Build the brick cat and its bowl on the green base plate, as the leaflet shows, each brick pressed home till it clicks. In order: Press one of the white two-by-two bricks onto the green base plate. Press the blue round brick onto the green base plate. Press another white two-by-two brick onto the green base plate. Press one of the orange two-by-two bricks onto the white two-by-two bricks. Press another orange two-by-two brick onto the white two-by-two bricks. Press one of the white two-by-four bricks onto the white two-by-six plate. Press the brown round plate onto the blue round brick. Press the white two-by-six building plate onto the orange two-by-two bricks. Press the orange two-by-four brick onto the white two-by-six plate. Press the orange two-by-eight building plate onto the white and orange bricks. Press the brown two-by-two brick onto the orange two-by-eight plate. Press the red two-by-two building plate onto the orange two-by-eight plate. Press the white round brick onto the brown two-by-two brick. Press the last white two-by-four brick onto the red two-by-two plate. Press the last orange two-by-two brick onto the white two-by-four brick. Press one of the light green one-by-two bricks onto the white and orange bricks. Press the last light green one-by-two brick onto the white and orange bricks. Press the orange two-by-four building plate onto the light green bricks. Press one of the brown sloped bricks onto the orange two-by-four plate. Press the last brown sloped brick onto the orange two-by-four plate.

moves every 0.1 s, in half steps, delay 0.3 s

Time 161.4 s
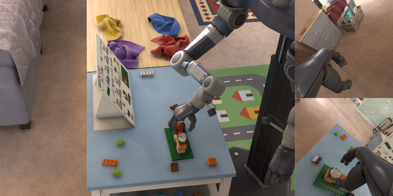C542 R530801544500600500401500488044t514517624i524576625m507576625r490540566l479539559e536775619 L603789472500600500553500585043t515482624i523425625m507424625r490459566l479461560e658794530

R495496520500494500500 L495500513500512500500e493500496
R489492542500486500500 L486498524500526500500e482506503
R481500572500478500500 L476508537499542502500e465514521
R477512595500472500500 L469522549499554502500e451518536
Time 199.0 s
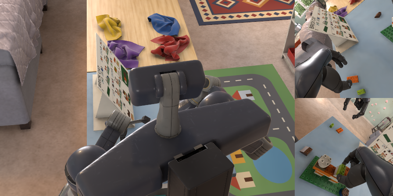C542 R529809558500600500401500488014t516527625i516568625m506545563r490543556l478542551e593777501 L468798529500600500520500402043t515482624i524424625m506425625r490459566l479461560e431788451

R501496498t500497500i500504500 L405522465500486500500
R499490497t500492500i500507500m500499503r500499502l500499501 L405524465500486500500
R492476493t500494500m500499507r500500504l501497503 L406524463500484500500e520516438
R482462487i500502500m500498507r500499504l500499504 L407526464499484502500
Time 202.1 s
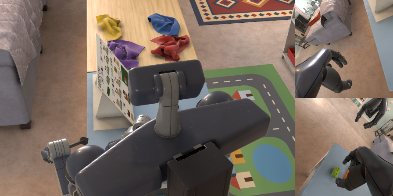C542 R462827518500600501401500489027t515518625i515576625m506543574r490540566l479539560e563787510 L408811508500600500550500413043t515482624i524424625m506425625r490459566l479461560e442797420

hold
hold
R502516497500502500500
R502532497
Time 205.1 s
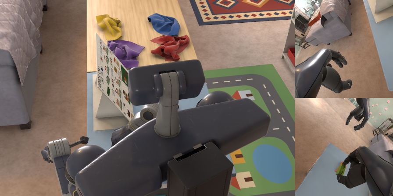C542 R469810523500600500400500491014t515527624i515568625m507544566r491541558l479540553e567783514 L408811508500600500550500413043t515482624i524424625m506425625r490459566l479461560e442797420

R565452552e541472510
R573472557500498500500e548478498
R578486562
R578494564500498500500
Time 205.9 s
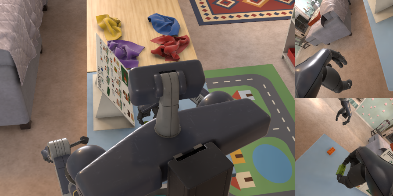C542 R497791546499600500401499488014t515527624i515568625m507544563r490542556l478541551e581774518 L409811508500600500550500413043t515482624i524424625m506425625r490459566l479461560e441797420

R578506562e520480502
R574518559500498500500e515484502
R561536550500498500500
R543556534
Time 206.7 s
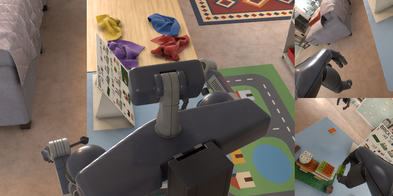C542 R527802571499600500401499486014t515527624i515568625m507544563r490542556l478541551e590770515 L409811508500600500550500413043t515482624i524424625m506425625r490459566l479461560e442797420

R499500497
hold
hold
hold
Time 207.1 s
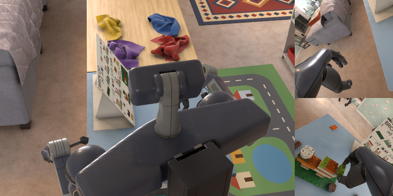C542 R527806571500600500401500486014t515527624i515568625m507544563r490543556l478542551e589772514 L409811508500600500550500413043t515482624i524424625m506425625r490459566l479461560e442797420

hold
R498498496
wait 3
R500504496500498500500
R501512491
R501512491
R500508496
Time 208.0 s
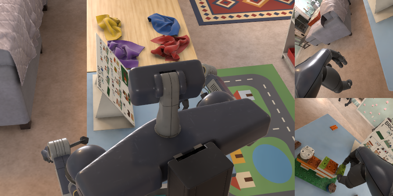C542 R527806571500600500401500486014t515527624i515568625m507544563r490543556l478542551e589772513 L408811508500600500550500413043t515482624i524424625m506425625r490459566l479461560e442797420

R500504496
hold
hold
hold
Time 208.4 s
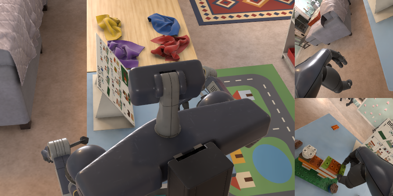C542 R527808570500600500401500485014t515527624i515568625m507544563r490543556l478542551e589773512 L408811508500600500550500413043t515482624i524424625m506425625r490459566l479461560e442797420

R502498497500502500500
R503496495500504500500
hold
hold
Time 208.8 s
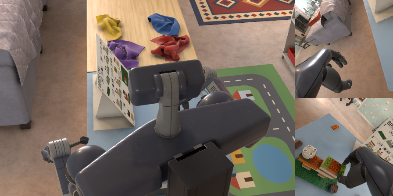C542 R527808570500600500401500485014t514527624i515568625m507544563r490543556l478542551e589773512 L408811508500600500550500413043t515482624i524424625m506425625r490459566l479461560e442797420

R499500497
R499502497
R501506498
R501508498
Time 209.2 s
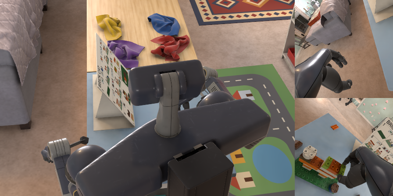C542 R527808569500600500401500487014t514527624i515568625m507544563r490543556l478542551e589773511 L408811508500600500550500413043t515482624i524424625m506425625r490459566l479461560e442797420

R501510498
R501510498
hold
hold
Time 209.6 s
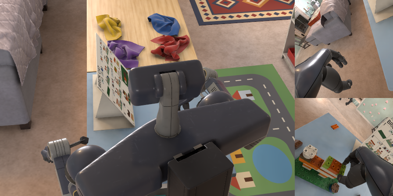C542 R527809569499600500401500487014t514527624i515568625m507544563r490543556l478542551e589774511 L408811508500600500550500413043t515482624i524424625m506425625r490459566l479461560e442797420

R499504497t501510498i502490498
R499502497t500499500i500499500
R501500498t500499500i500502500
R501498498t500498500i500503500
R501494498t500497500i500504500
R499490497t500492500i500507500m500499503r500499502l500499501
R500476496t501493500i500505500m500500506r500498506l500500503e509486508
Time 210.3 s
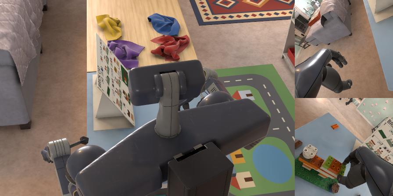C542 R527809569500600500401500487017t514525625i515570625m507544563r490543556l478542551e589774511 L408811508500600500550500413043t515482624i524424625m506425625r490459566l479461560e442797420

R499460497i500502500m500499507r500499505l500499503
R501458498m500500506r500499503l501498506
R499466497m500500505r500500502
R499480497r500500502l500500503
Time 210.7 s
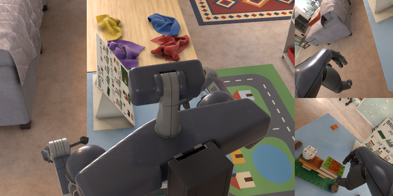C542 R527807569500600500401500487026t514519625i515576625m507544566r490541558l478541552e590773512 L408811508500600500550500413043t515482624i524424625m506425625r490459566l479461560e442797420

Rr500500502l500500502
Rm500500501r500500502
Rr500500502
hold
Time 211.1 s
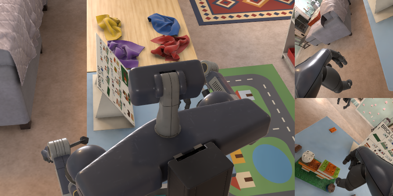C542 R527800569500600500401500487027t515518624i515576625m507544573r490541562l478540558e591770514 L408811508500600500550500413043t515482624i524424625m506425625r490459566l479461560e442797420

Rt500497501i500505501r500500501
Rt500488501i500514501
Rt500478500i500523500r500500501
Rt500475498i500524498
Rt500481497i501516497l501500501
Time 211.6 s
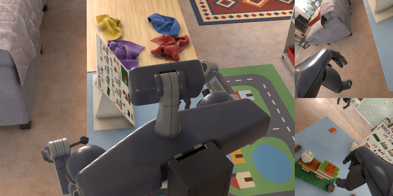C542 R527800569500600500401500487034t515514625i514581626m507544574r490541565l478539559e591770514 L408811508500600500550500413043t515482624i524424625m506425625r490459566l479461560e442797420

hold
hold
hold
hold
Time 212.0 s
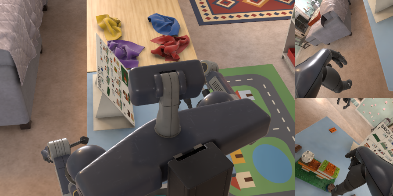C542 R527800569500600500401500487069t515490623i515603624m507544574r490541565l479539559e591770514 L408811508500600500550500413043t515482624i524424625m506425625r490459566l479461560e442797420

R483498490500512500500t500514502i499492501 L499472497
R462498478501528498500t501517500i500488501 L499444497
R438510464501544498500t500516497i500489500 L498422499
R420524455500558500500t500511491 L500412500
R410530452500564500500t501512484i500492489e464552454 L499428497498500499500
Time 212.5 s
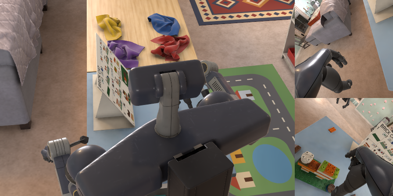C542 R526800569500600500400500490067t515490623i515602625m507544574r490541566l479539560e590771513 L409808508500600500550500413043t515482624i524424625m506425625r490459566l479461560e440797421

R409530454500564500500t501510486i501488482 L499452497
R410530452501564503500t500505492i501489484 L500476500
R412532453502564501500t499501499i500498498
R412532453500566500500t500506498i499499503m500500499r500500499l500500499
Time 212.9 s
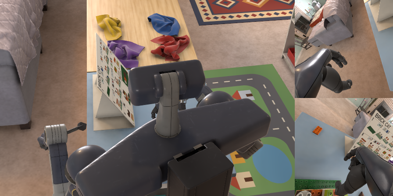C542 R509804560501600500405501531040t516511616i515588624m507544574r490541566l479539560e585781504 L408792508500600500550500413043t515482624i524424625m506425625r490459566l479461560e427792428

R412532453500564500500t500501500i500500499m499500500r500499500e423528490
R419532457501560498500t500504499i501493494m500500498r500500499l500500498e433510519 Le493498496
R427530462501556498500t501507499i502490493m500500497r500500497l500500497e436500539
R431528464500552500500t500500499i499503500m500500501r500500501l500500501e431492547 L501498498
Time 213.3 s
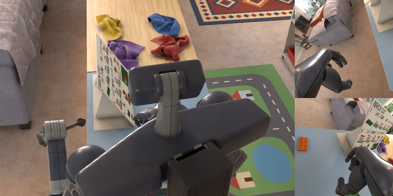C542 R489811550500600500431500572029t516517608i515579613m507544574r490541565l479539560e569792496 L408789509500600500550500413043t515482624i524424625m506425625r490459566l479461560e424791430

R431528464500552500500t500497500i499504501e423480561
R430528461502552501500t500495500i499505501r500500502l500500502e411468566
R429534463502552501500r500500501e398470544
R432542465500548500500
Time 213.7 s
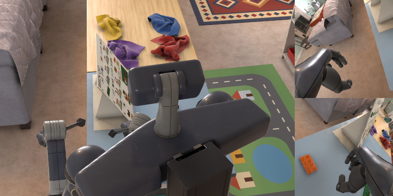C542 R472818541501600499468501595019t516523606i517571606m506544572r490540564l479539557e554793503 L408789509500600499550499413043t515482624i524424625m506425625r490459566l479461560e423790429

R455540474499532502500
R483532485501514503500
R499518495
hold
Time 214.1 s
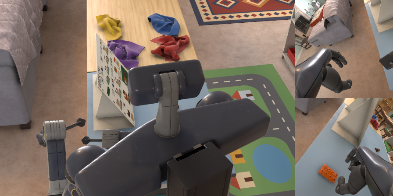C542 R456826534501600500506500600027t516518606i516576608m506544574r490540566l478539559e532787512 L408789509500600499550499413043t515482624i524424625m506425625r490459566l479461560e423790429

hold
hold
hold
hold
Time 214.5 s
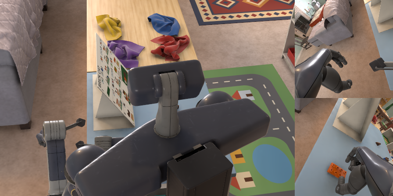C542 R454831532500600501513499599027t516518606i516576608m506544574r490540566l478539559e529787510 L408789508500600500550500413043t515482624i524424625m506425625r490459566l479461560e423790429

hold
R504500500
hold
hold
hold
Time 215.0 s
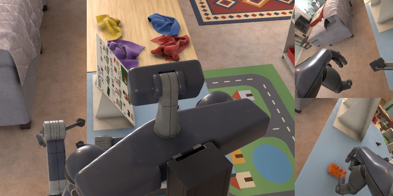C542 R454831532500600500513500599027t516518606i516576608m506544574r490540566l478539559e529787510 L408789509500600500550499413043t515482624i524424625m506425625r490459566l479461560e423790429

R501520498
R503540499
R503540499
R503530499499502502500
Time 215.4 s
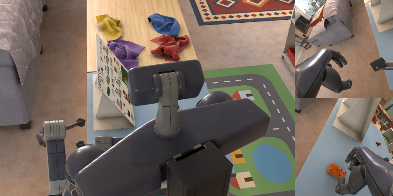C542 R454832532500600500513500599027t516518606i516576608m506544574r490540566l478539559e529787510 L408789509500600500550500413043t515482624i524424625m506425625r490459566l479461560e423790429

R501520498
R501512498500500500500
hold
hold
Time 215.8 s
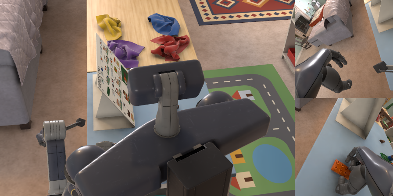C542 R454840532500600500513500599027t516518606i516576608m506544574r490540566l478539559e530788508 L408789509500600500550500413043t515482624i524424625m506425625r490459566l479461560e423790429

Rt500504500i500496501
hold
Rt500504500i500496501
Ri500495501
hold
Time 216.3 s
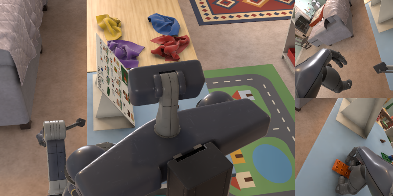C542 R454841532500600500513500599024t516520606i516575607m506544574r490540566l478539559e530788508 L408789509500600500550500413043t515482624i524424625m506425625r490459566l479461560e423790429

Rt501501500i501495500
Rt500496500i501495500
hold
Ri500496501
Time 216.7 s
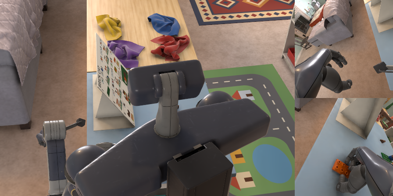C542 R454841533500600501513500599019t516523606i517570607m506544574r490540566l478539559e530788508 L408789509500600500550500413043t515482624i524424625m506425625r490459566l479461560e423790429

Ri500496501
Ri500496501
Ri501495500
Rt500502500i500499500
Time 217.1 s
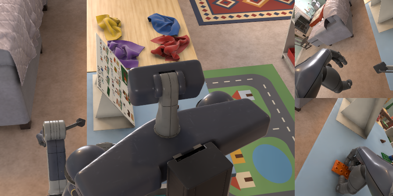C542 R454841532500600500513500599020t516520606i518565607m506544574r490540566l478539559e530788508 L408789509500600500550500413043t515482624i524424625m506425625r490459566l479461560e423790429

Rt500506499i500496498m500500498r500500498l501500499
Rt501510498i501493497m500500497r500500497l501500497
R504502498t501510498i502491496m500500497
R505500499i502490495m500500497r500500497
R508484502500496500500t500507497m500500497r500500497l500500498
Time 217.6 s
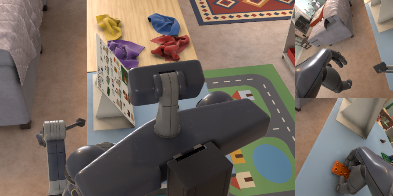C542 R454841532500600500513500599018t516521607i518563607m506544573r490540565l479539559e530788508 L408789508500600500550500413043t515482624i524424625m506425625r490459566l479461560e423790429

R515464506500490500500m500500497l500500498
R541450517500474500500m500500497r500500497l500501498
R566446525500456500500
R576452528500446500500m500500497r500501497l500501498e600534436
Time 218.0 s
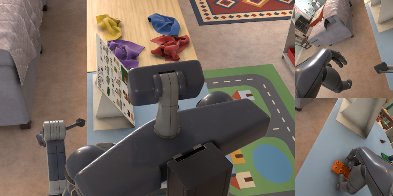C542 R455839532500600500512500599016t518523608i518564608m506544570r490540562l479539556e531788508 L408789509500600500550499413043t515482624i524424625m506425625r490459566l479461560e423790429

R577458531500444500500e577538392
R577462531500446500500t498506496m500500497r500501498l500501498e547530379
R576464533501446498500
R578464534503444499500
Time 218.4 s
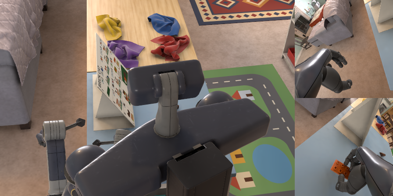C542 R467828537500600499482501598016t518523608i518565608m506544566r490540559l479541554e548794501 L408789509500600500550500413043t515482624i524424625m506425625r490459566l479461560e423790429

R583464537503442499500m500501499r499501499l500501499
R584464538503442499500
R585462536500440500500
R587462534500438500500r500502499
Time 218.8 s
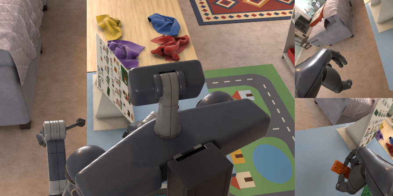C542 R483820545500600499443501582016t518523608i518565608m506544564r490541557l478541552e555798478 L408789508500600500550499413043t515482624i524424625m506425625r490459566l479461560e423790429

R587462534500438500500e577468582
R584464535498440499500e580458586
R584464535498440499500e579446583
R579470532500442500500e567442572
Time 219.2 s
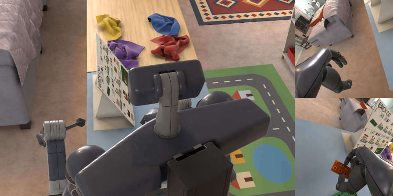C542 R502812553500600500413500549016t517523608i518565608m506545563r490542556l478542551e562796485 L408789509500600500550499413043t515482624i524424625m506425625r490459566l479461560e423790429

R573480529500448500500
R551498520500462500500
R524516510500480500500
R509518501
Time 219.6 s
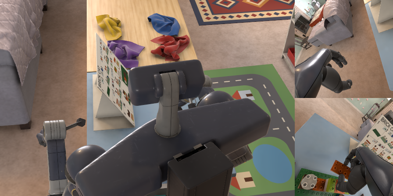C542 R520804561500600500400500506017t517523608i518565608m506545563r490543556l478542551e579786502 L408789509500600500550500413043t515482624i524424625m506425625r490459566l479461560e423790429

hold
hold
hold
hold
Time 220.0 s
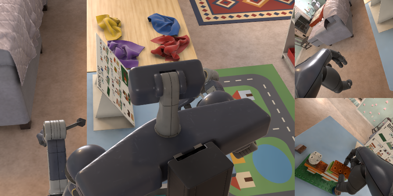C542 R527806564500600500401500487017t517523608i518565608m506545563r490543556l478542551e582782506 L408789509500600500550499413043t515482624i524424625m506425625r490459566l479461560e423790429

hold
R498500499
hold
R499498497
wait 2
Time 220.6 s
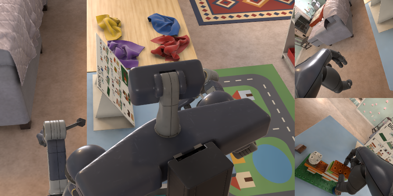C542 R527806564500600500401500487017t517523608i518565608m506545563r490543556l478542551e582782506 L408789509500600500550499413043t515482624i524424625m506425625r490459566l479461560e423790429

R498506496500498500500t498506495i502489495
R496512495500496500500
R497512498
R500510500
R501506498
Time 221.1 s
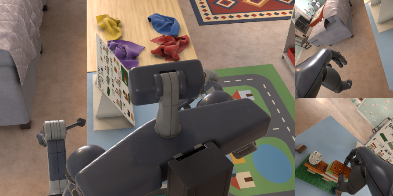C542 R527808564500600500401500486016t517524608i518565609m506545563r490543556l478542551e581782506 L408789509500600500550500413043t515482624i524424625m506425625r490459566l479461560e423790429

hold
hold
R501500498500502500500
R503496499500506500500
R503500499500506500500
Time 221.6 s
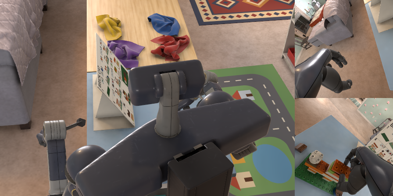C542 R527809564500600500401500485016t517524606i518566609m506545563r490543556l478542551e581782506 L408789509500600500550500413043t515482624i524424625m506425625r490459566l479461560e423790429

R502502497
R500504496
hold
hold
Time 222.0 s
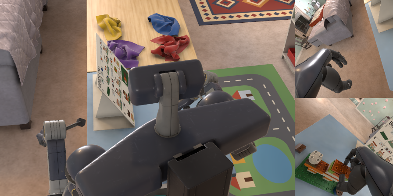C542 R527809564500600500401500489016t516524607i518566609m506545563r490543556l478542551e581783505 L408789509500600499550499413043t515482624i524424625m506425625r490459566l479461560e423790429

R499500497t499503498i501490496
R501498498t500501500i501497499
R501496498t500499500i500501500
R499492497t500498500i500502500
R499484497t499496500i499504500
R501476498t499495500i499507500m500500502r500499501l500499501
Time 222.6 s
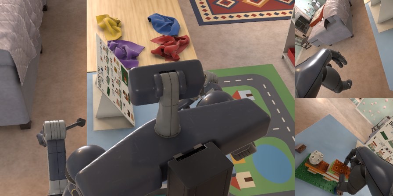C542 R527809564500600500401500489016t516524607i518566609m506545563r490543556l478542551e581783505 L408789509500600499550499413043t515482624i524424625m506425625r490459566l479461560e423790429

R501482498t500499500i499505499m500499506r500499502l501498504
Rr500498506l500499503
Ri500500499m500500506r500499504l501498505
Rm500500506r500499507l500500503
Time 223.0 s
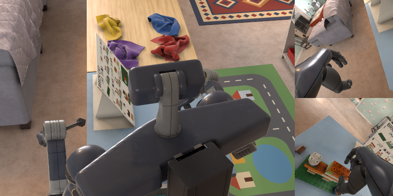C542 R527805564500600500401500489023t516520607i517572609m506545564r490543556l478542552e581782506 L408789509500600500550500413043t515482624i524424625m506425625r490459566l479461560e423790429

Rt501505499i500495499m500500505r500499505l501499505
Rt501512500i501488500r500499504
Ri501488500
Ri501490500
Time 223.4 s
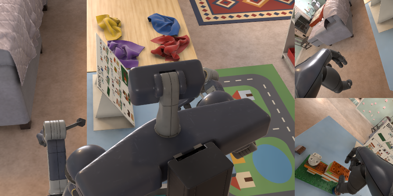C542 R527805564500600500401500489021t516522607i517572608m506544573r490541564l478540557e581782506 L408789509500600500550500413043t515482624i524424625m506425625r490459566l479461560e423790429

Rt501504500
Rt500503500
Rt500495499i501498499
Rt500498498i501494498m500500498r500500498l500500498
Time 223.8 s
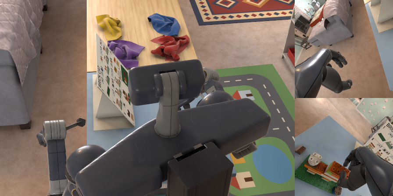C542 R527805564500600500401500489004t517533607i518560608m506544574r490540566l479539560e581782506 L408789509500600500550500413043t515482624i524424625m506425625r490459566l479461560e423790429

Rt500501499i500499500m500500501r500500501l500499500
Rt500504499i500498499m500500499r500500499l500500499
Rt500502501i499503501m500500501r500500501l500500501
Rt500501500i500499500
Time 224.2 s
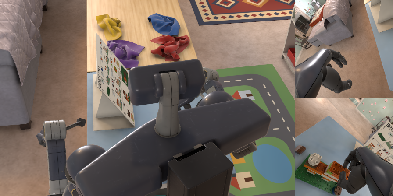C542 R527805564500600500401500489003t518532606i519555607m506544573r490540565l479539559e581782506 L408789509500600500550500413043t515482624i524424625m506425625r490459566l479461560e423790429

R499500497t501504498i501497498m500500498r500501498l500500499
R501510498t500501500i500501500m500500501r500500501l501500500
R503520499r500500501
R503524499i499503502
R503526499
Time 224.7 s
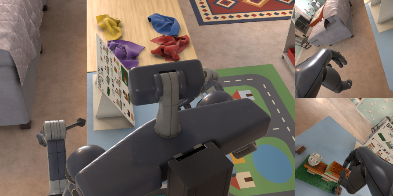C542 R527805564500600500401500489000t518536606i519555607m506544573r490540565l478539559e581782506 L408789509500600500550500413043t515482624i524424625m506425625r490459566l479461560e423790429

R500534500t500500501i500500502
R500534500t500502500i500498501m500500498r500500498l500500498
R503534499t500505499i500496500m500500497r500500497
R503530499t500507499i501495500m500500497l500500497
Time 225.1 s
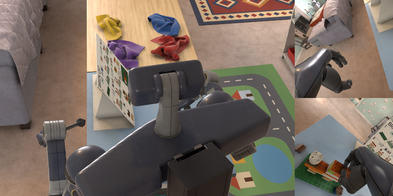C542 R527808564499600500401499489000t518537605i519556605m506544574r490540566l479539559e581783505 L408789508500600500550500413043t515482624i524424625m506425625r490459566l479461560e423790429

R503516499t500507499i501495500m500500497r500500497e505502496
R505498499i500496502m500500497r500500497l501501498e507496500
R506484497t500503500i500497502m500500497r500500497l501501498e505494503
R505470496t500502500m500500497r500500497l501501498e507492508
